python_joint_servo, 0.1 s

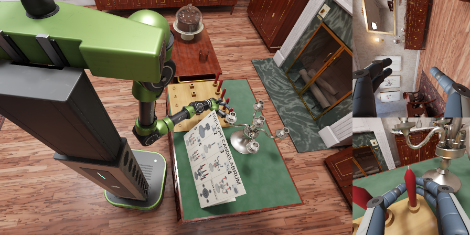R joints 44 -17 100 -49 -12 154, 317 -621 889, -9 -94 -34, -99 10 0, 14, tips 0 -16 145, 12 14 147, -12 15 147. L joints 14 -19 140 0 -81 0, 501 326 1083, 95 24 -18, -17 -4 -98, 80, tips 0 49 146, 12 -48 147, -12 -48 147. Torso joints 674. Base. Camera -347 -345 1817, 53 5 -85, 12 -99 2
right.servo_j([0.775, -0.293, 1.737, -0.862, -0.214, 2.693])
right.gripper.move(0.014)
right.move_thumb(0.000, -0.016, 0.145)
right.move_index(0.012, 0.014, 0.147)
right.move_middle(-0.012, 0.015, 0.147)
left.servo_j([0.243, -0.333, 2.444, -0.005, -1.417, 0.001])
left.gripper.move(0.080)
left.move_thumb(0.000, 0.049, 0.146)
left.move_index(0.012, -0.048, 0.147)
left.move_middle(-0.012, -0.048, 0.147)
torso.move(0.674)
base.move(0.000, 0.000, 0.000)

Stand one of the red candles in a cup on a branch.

right.gripper.move(0.000)
right.move_thumb(0.000, 0.001, 0.138)
right.move_index(0.012, 0.001, 0.142)
right.move_middle(-0.012, 0.000, 0.141)
left.move_index(0.012, -0.048, 0.146)
left.move_middle(-0.012, -0.048, 0.146)
